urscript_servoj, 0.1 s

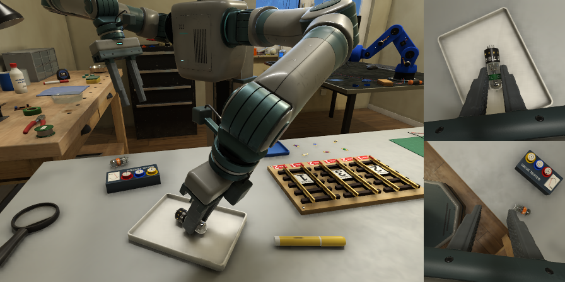R joints 105 10 -98 102 -75 63 -1, 516 134 170, -2 31 -95, 100 1 -2, 45. L joints 93 58 -113 60 130 -74 -97, 654 503 24, 1 -46 -89, -100 -2 0, 21. Torso joints 636. Camera 931 790 363, -69 -60 -40, -65 76 -2
servoj([1.8368, 0.1770, -1.7155, 1.7817, -1.3113, 1.1062, -0.0149]) # right
rq_move(165) # right
servoj([1.6199, 1.0091, -1.9766, 1.0438, 2.2756, -1.2966, -1.6988]) # left
rq_move(214) # left
set_torso([0.636])

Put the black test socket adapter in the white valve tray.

servoj([1.8385, 0.1772, -1.7138, 1.7806, -1.3088, 1.1082, -0.0160]) # right
servoj([1.6258, 1.0058, -1.9941, 1.0428, 2.2865, -1.2895, -1.7041]) # left
rq_move(231) # left
set_torso([0.635])
